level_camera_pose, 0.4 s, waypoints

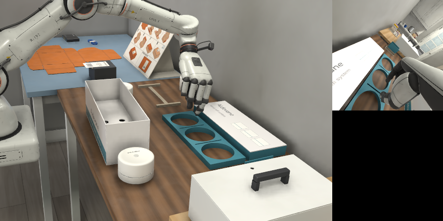R 126 557 1294, -13 99 -6, 39 0 -92, 19, tips 21 38 176, 22 95 178, 9 62 105, -14 57 94, -31 56 85. Base. Camera 655, 2 41 91, 100 -5 0
R531639573487599494539500408019t500500500i500500500m500500500r500500500l500500500 B500500500

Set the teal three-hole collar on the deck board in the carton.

R532658573487599494540500408019i500499500m500500501l500499499
